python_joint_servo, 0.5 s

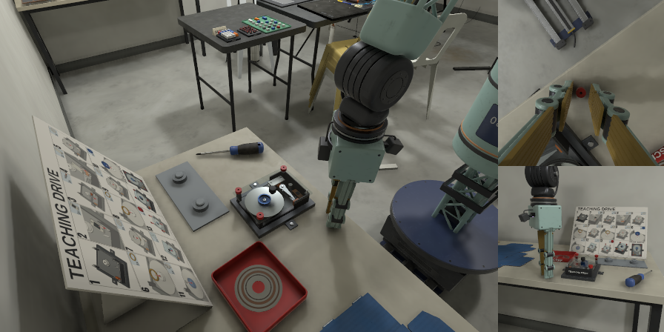R joints 5 49 106 0 26 39, 790 -60 808, 0 0 -100, 69 72 0, 28. Torso joints 130. Base. Camera 1180 197 1360, -39 -62 -68, -84 55 -3
arm.servo_j([0.080, 0.854, 1.842, 0.006, 0.446, 0.677])
arm.gripper.move(0.028)
torso.move(0.130)
base.move(0.000, 0.000, 0.000)

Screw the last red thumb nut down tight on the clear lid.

arm.servo_j([0.080, 0.854, 1.844, 0.005, 0.442, 0.678])
arm.gripper.move(0.008)
